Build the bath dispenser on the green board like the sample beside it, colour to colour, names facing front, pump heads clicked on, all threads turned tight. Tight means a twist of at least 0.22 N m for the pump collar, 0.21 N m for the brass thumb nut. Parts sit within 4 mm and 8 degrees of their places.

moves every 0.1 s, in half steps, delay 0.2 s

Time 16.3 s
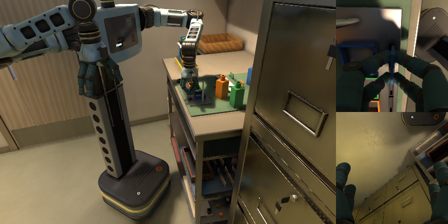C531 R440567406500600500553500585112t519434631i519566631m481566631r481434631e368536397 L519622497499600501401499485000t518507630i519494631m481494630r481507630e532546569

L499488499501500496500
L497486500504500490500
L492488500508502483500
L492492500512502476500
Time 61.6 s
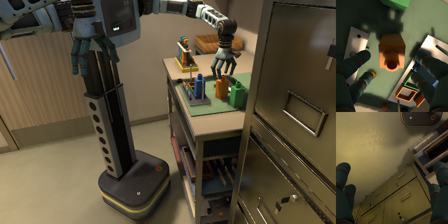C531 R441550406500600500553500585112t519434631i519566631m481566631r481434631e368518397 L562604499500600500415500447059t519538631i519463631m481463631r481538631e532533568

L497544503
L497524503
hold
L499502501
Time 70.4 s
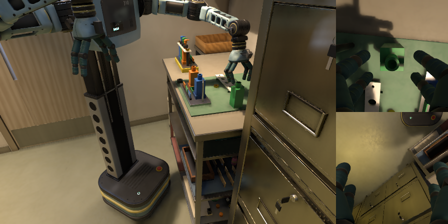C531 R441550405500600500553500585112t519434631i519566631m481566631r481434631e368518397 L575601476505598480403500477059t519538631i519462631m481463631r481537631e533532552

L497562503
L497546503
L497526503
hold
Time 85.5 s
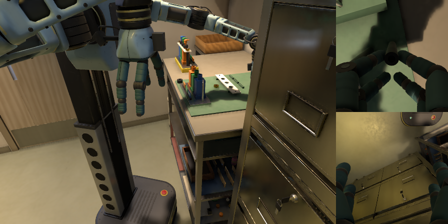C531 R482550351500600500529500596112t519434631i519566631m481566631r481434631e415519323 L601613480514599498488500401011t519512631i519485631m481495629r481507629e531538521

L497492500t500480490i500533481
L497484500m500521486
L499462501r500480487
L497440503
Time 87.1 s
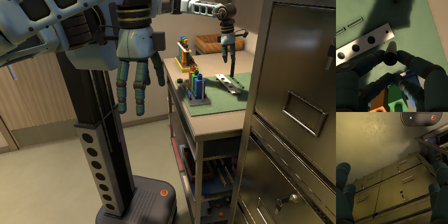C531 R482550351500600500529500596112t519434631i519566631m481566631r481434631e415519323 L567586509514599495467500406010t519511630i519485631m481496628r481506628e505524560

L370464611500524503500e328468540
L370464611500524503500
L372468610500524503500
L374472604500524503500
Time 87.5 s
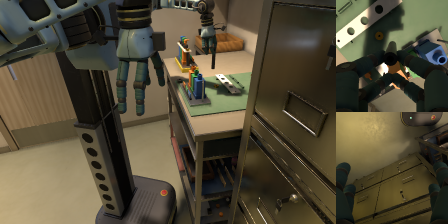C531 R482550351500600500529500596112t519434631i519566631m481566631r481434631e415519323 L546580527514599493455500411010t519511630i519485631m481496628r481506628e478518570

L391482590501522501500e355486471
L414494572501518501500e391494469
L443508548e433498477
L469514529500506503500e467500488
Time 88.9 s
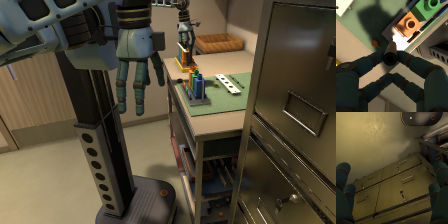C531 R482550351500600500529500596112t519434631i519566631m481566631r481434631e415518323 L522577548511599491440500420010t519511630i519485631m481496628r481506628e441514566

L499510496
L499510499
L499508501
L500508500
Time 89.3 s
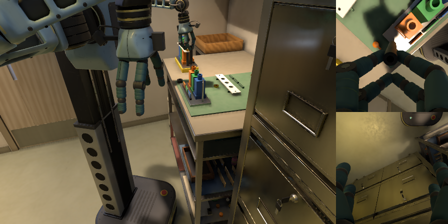C531 R482550351500600500529500596112t519434631i519566631m481566631r481434631e415518323 L522579547514599494440503420010t519511630i519485631m481496628r481506628e440514566

L500508500
L499508499
L497508500
hold
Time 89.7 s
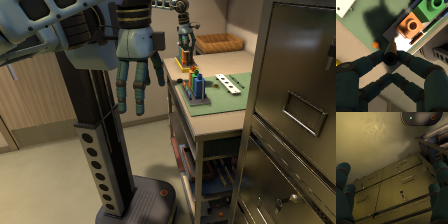C531 R482550351500600500529500596112t519434631i519566631m481566631r481434631e415518323 L522580547514599494440503420010t519511630i519485631m481496628r481506628e440514566

hold
hold
L500510500
L500522500
L500542500
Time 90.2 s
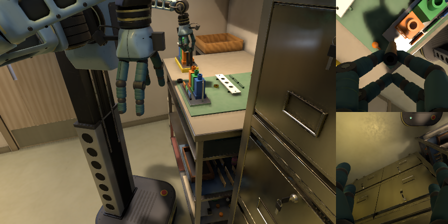C531 R482550351500600500529500596112t519434631i519566631m481566631r481434631e415518323 L522581547514599494440503420010t519511630i519485631m481496628r481506628e440514566

L500560500e516506507
L499574499e523508508
L497582500e524508509
L497584500e533512509
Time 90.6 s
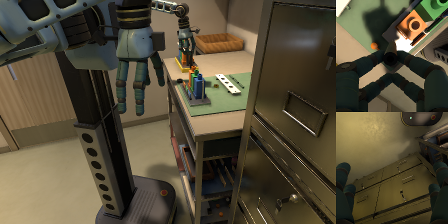C531 R482550351500600500529500596112t519434631i519566631m481566631r481434631e415518323 L522587547514599494440503420010t519511630i519485631m481496628r481506628e442514567

L499582501
L497572500
L497560500
L499542499
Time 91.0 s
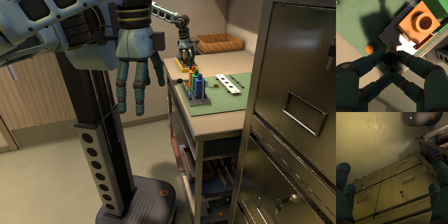C531 R482550351500600500529500596112t519434631i519566631m481566631r481434631e415519323 L522601547513599494440503420010t519511630i519485631m481496628r481506628e447516568

L500526500
L500512500t500482492m500520487r500480488
hold
hold
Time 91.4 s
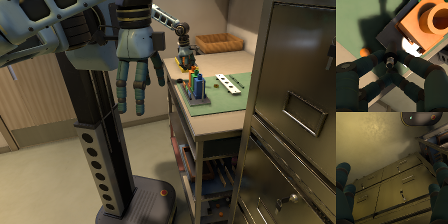C531 R482550351500600500529500596112t519434631i519566631m481566631r481434631e415519323 L522609547514599494440503420010t519511631i519485631m481496628r481506628e451516570

hold
Lt500490496i500517492m500511494r500490494
Lt500499500i500499500m500501500r500500499
Lt500502500i500498500m500498500r500502500
L499498501t500504500i500496500m500496500r500503500
L499488501t500510500i500492500m500488501r500510501
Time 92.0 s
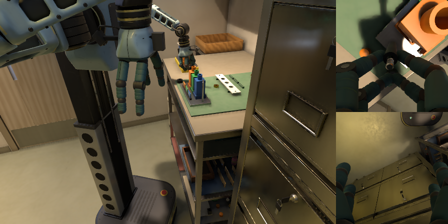C531 R482550351500600500529500596112t519434631i519566631m481566631r481434631e415519323 L522610547514599494440503420013t519513631i519484632m481495628r481508628e451516570

L501476499t500510500i500491499m500487502r500511502
L508452491501498501500t500507500i500496499m500488502r500511502e491498497
L524434481500494503500t500502500m500492502r500507502e503506500
L550422462500488503500i500502500m500495501r500505501e535512506
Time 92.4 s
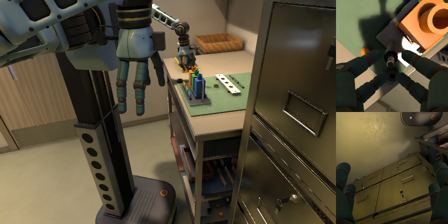C531 R482550351500600500529500596112t519434631i519566631m481566631r481434631e415519323 L522607547514599494440503420031t519523631i519476631m481483630r481518630e450516569

L578422445500484506500e575520514
L603434428500480506500
L620450416500476508500
L629476407499474507500m500499500
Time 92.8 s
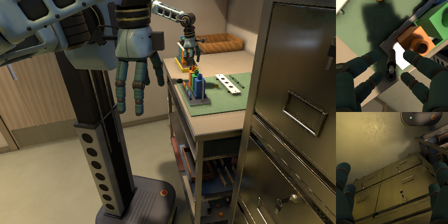C531 R482550351500600500529500596112t519434631i519566631m481566631r481434631e415518323 L530595541512599495446502416029t519523631i519477631m481479631r481522631e454517570

L631496404500474506500
L633514403500474506500
L633524403503474506500
L634528402501474504500e661520414
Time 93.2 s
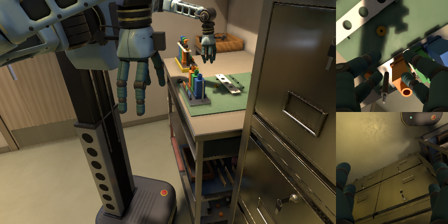C531 R482550351500600500529500596112t519434631i519566631m481566631r481434631e415518323 L552592527507600496458500409029t519523631i519478631m481478631r481522631e481521570

L634530402501474504500e647520397
L636530403501474504500e635520380
L631532404501474504500e622524365
L620532413503476503500e602524360
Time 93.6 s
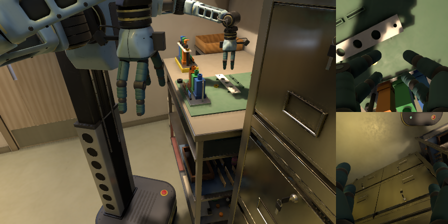C531 R482550351500600500529500596112t519434631i519566631m481566631r481434631e415518323 L574596510503600498472499404029t519523631i519478631m481478631r481522631e509524557

L603530425503480500500
L576526448503486500500
L548522468501490499500
L522514488
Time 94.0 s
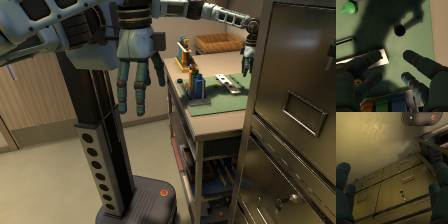C531 R482550351500600500529500596112t519434631i519566631m481566631r481434631e415518323 L594601496499600500485499401029t519523631i519478631m481478631r481522631e527528535

L508508500
hold
hold
hold
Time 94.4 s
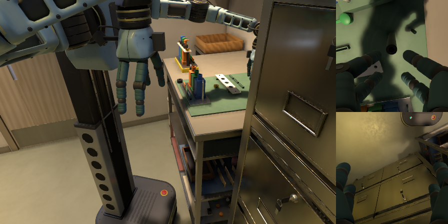C531 R482550351500600500529500596112t519434631i519566631m481566631r481434631e414518324 L598604493499600500489500401029t519523631i519478631m481478631r481522631e531530525

hold
L499516501
L497532500
L497544500
L496546501
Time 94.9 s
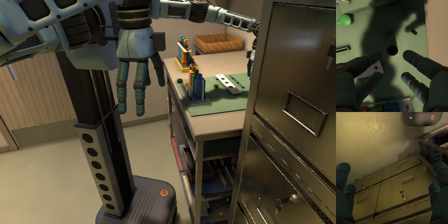C531 R482550351500600500529500596112t519434631i519566631m481566631r481434631e414518323 L599605493500600500489500401029t519523631i519478631m481478631r481522631e531531524

L499532501
L497518503
hold
hold
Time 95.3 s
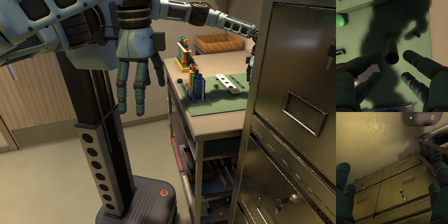C531 R482550351500600500529500596112t519434631i519566631m481566631r481434631e414518323 L599611493500600500489500401029t519523631i519478631m481478631r481522631e531534522

hold
Lt500495500i500505500m500505500r500495500
hold
Lt500495500i500505500
Lt500495500i500505500m500505500r500495500
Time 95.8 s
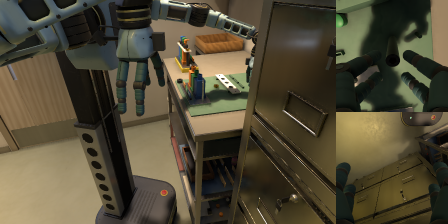C531 R482550351500600500529500596112t519434631i519566631m481566631r481434631e414518323 L599612493500600500489500401027t519522631i519478631m481478631r481522631e531534522

Lt500495500i500505500m500505500r500496500
Lt500495500i500505500r500496500
Lt499500500i500501500m500505500r500495500
Lm500505500
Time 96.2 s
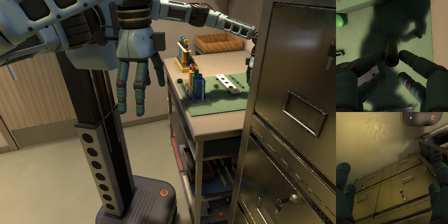C531 R482550351500600500529500596112t519434631i519566631m481566631r481434631e414518323 L599612493500600500489500401015t519515631i519484631m481484631r481516631e531534522

Lt500494498i500508497m500506498r500495498
Lt500486494i500520491m500516492r500484492
Lt500479490i500529484m500524485r500475485
Lt500479489i500531482m500523485r500476485
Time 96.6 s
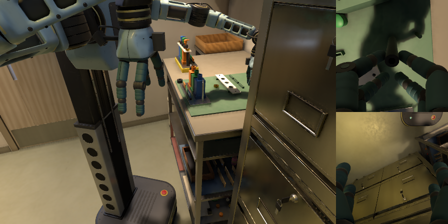C531 R482550351500600500529500596112t519434631i519566631m481566631r481434631e414518323 L599612493500600500489500401013t518514631i519485631m481490630r481510630e531534522

L497498500i500532482r500479487
L497492500
L497484500
L499464501t500480491
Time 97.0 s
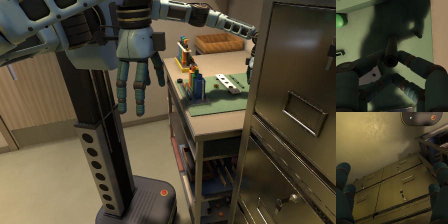C531 R482550351500600500529500596112t519434631i519566631m481566631r481434631e414518323 L599612493500600500489500401010t518512630i519486631m481495628r481505628e531534522

L496446501
L489424500500496500500
L476412496500492500500
L449412492500478500500
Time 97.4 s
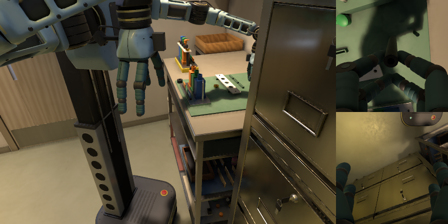C531 R482550351500600500529500596112t519434631i519566631m481566631r481434631e414518323 L599606493500600500489500401010t518512630i519486631m481495628r481505628e531532524

L421420487500466500500
L387432482500450500500
L365442478499440501500
L350448474500434503500
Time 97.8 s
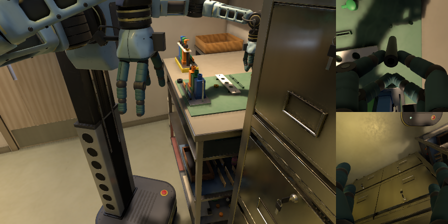C531 R482550351500600500529500596112t519434631i519566631m481566631r481434631e414518324 L590593491501600500501500400010t518512630i519486631m481495628r481505628e528526533

L345450473500432503500
L345450473500432503500
Re501500501 L345450473499432504500e460482545
L347454474499432504500
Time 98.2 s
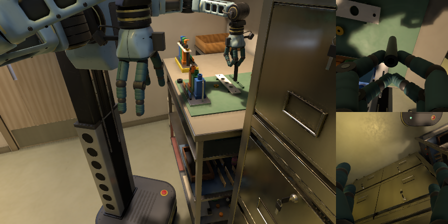C531 R482550351500600500529500596112t519434631i519566631m481566631r481434631e415518323 L564583487502600501541500409010t518512630i519486631m481495628r481505628e518522548

L353458477499434504500
L372472480500444503500
L398488485500456503500
L433502488500470503500
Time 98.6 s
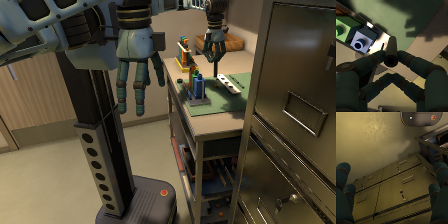C531 R482550351500600500529500596112t519434631i519566631m481566631r481434631e415518323 L543576483501600500569499427010t518512630i519486631m481495628r481505628e514520553

L463512495
L483512497
hold
Li499532481
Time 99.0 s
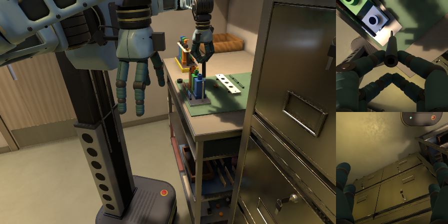C531 R482550351500600500529500596112t519434631i519566631m481566631r481434631e415518323 L532577481501600501580500440010t518512630i519486631m481495628r481505628e512520555

Li499532481
L499498501i499532481
Li499532481
L501500501500500503500i499532481
L503500500500500506500i499532481
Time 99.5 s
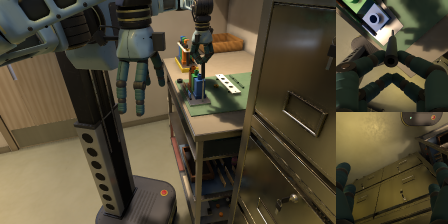C531 R482550351500600500529500596112t519434631i519566631m481566631r481434631e415518323 L531577481500600500580500440010t518512630i519486631m481495628r481505628e512520555

L504504499i499532481
L503508500i498532481
L500510500i498532481
L499508501i498532481
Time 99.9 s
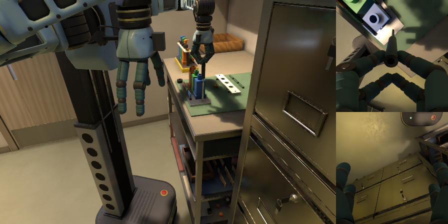C531 R482550351500600500529500596112t519434631i519566631m481566631r481434631e415518323 L532577481498600501580502440010t518512630i519486631m481495628r481505628e513520554

L497506500i498532481
L497506503i498532481
L499508501i498532481
L499508501i498532481
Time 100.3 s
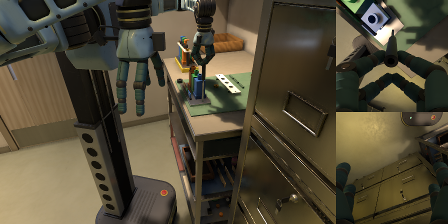C531 R482550351500600500529500596112t519434631i519566631m481566631r481434631e415518323 L532579480497600501580502440010t518512630i519486631m481495628r481505628e513521554

L499508501i498532481
Li498532481
Li498532481
Li498532481
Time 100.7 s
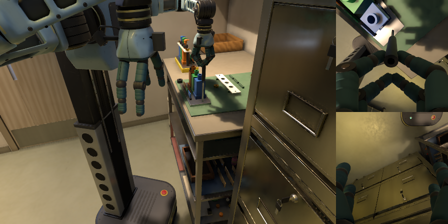C531 R482550351500600500529500596112t519434631i519566631m481566631r481434631e415518323 L532580480497600501580502440010t518512630i519486631m481495628r481505628e513521554

Li498532481
Li498532481
L497500500i498532481
L497508500i498532481
L497522500i498532481
L499542501i498532481
L499562501i498532481
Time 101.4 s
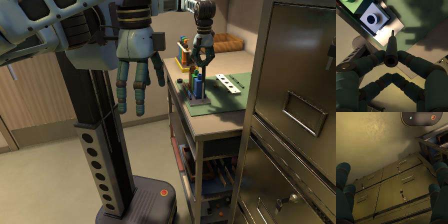C531 R482550351500600500529500596112t519434631i519566631m481566631r481434631e415518323 L532581480498600501580502440010t518512630i519486631m481495628r481505628e513521554

L497576503i498532481
L497584503t501481491i498532481e508520489
L497584503i498532481
L497582500i498532481
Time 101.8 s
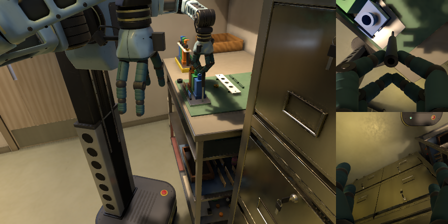C531 R482550351500600500529500596112t519434631i519566631m481566631r481434631e415518323 L532591480497600501580503440010t518512630i519486631m481495627r481505628e514525553

L497572500t500481491i498532481
L497560500500500500500i498532481
L497542503i498532481
L497526503i498532481
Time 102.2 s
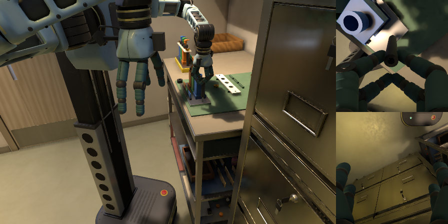C531 R482550351500600500529500596112t519434631i519566631m481566631r481434631e415518323 L532603480497600501580503440010t520512630i519486631m481495628r481505628e515527551

Li498532481
Li498532481
Li498532481
Li498532481
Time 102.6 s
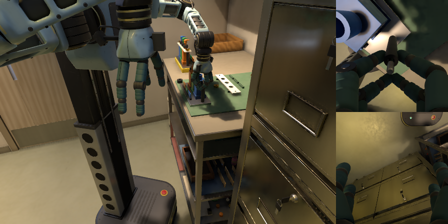C531 R482550351500600500529500596112t519434631i519566631m481566631r481434631e415518323 L532609481497600501580503440010t519512630i519486631m481495628r481505628e516529550

Li498532481
Li498532481
Lt500490496i499517492m500511494r500489494
Lt501500500i500499500m500501500r500501500
Lt500502500i500498500m500498500r500502500
Lt500504500i500496500m500496500r500504500
L499494501t499510500i500490500m500487501r500511501
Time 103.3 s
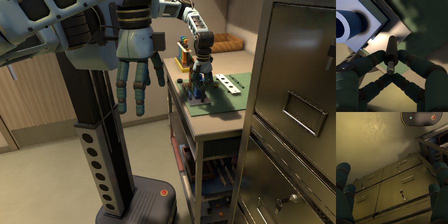C531 R482550351500600500529500596112t519434631i519566631m481566631r481434631e415518323 L532609481497600501580503440013t520513631i519484631m481494628r481507628e516529550

L499482501t499525500i500477500m500474503r500525503
L503462506500498500500t499522500i500480500m500473503r500526503
L512438517500492500500t499514500i500486500m500479502r500521502
L530422538501484499500
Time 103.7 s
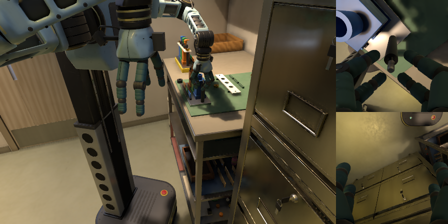C531 R482550351500600500529500596112t519434631i519566631m481566631r481434631e415518323 L532608481497600501580503440042t519529631i519471632m481479630r481521630e515529550

L548416563501476499500m500494500r500506500
L569430587501466499500
L584458606500460497500
L594494616500456497500
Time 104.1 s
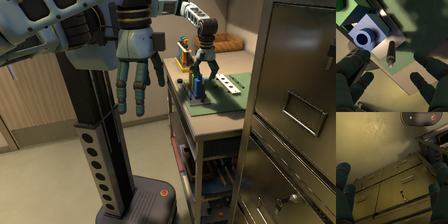C531 R482550351500600500529500596112t519434631i519566631m481566631r481434631e415518323 L538596487498600501585503448059t518538631i519462631m481463631r481537631e511525555

L597530621501454499500
L598556623501454499500
L598572623501454499500
L595584620501454496500e517512488
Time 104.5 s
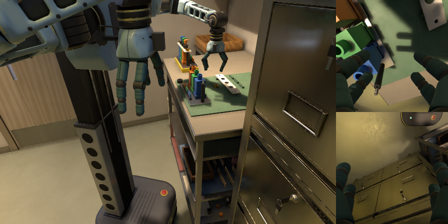C531 R482550351500600500529500596112t519434631i519566631m481566631r481434631e415518323 L553595506498600500595502470060t518538631i519462631m481462631r481538631e504524561

L591594616501454496500e529514478
L582600605503456494500
L571600591501460496500
L555588570503468497500
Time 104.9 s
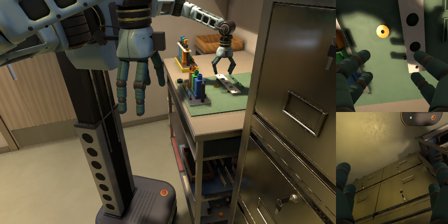C531 R482550351500600500529500596112t519434631i519566631m481566631r481434631e415518323 L569609525498600499600502496060t518538631i519462631m481462631r481538631e506526559

L536568549503478497500
L519544527
L507522513
hold
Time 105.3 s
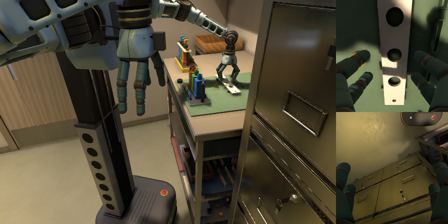C531 R482550351500600500529500596112t519434631i519566631m481566631r481434631e415518323 L578622536498600499599502514060t518538631i519462631m481462631r481538631e512530553

hold
L497500500
hold
L497502500
L497510500
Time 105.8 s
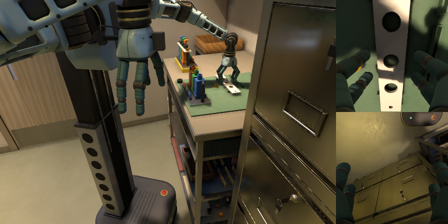C531 R482550351500600500529500596112t519434631i519566631m481566631r481434631e415518323 L579624537499600500599501515060t518538631i519462631m481462631r481538631e513532552

L499520499500500497500
L497530497
L497532497
hold
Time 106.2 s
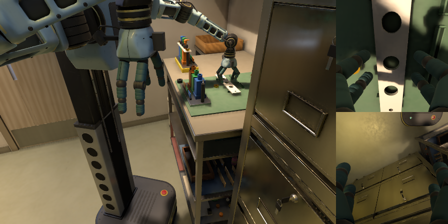C531 R482550351500600500529500596112t519434631i519566631m481566631r481434631e415518323 L579626537500600500599500515060t518538631i519462631m481462631r481538631e514532552

L497510500
hold
hold
hold
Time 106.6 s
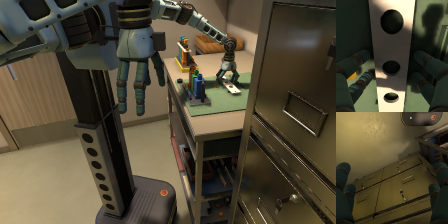C531 R482550351500600500529500596112t519434631i519566631m481566631r481434631e415518323 L578630537500600500599500515060t518538631i519462631m481462631r481538631e514534550

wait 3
L499498499
hold
hold
Lt500495500i500505500m500505500r500495500
hold
Lt500495500m500505500r500495500
Lt500495500i500505500m500505500r500495500
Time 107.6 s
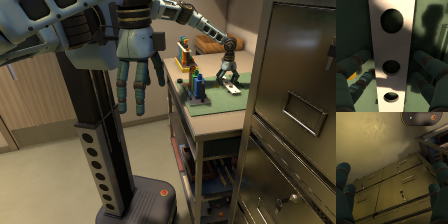C531 R482550351500600500529500596112t519434631i519566631m481566631r481434631e415518323 L578630537501600500599499515056t518536631i519464631m481464631r481536631e514534550

Lt500495500i500505500m500505500r500495500
Lt500495500i500505500m500505500r500495500
Lt501500500i500506500m500501500r500495500
Lt500496499i500507499m500506499r500494499
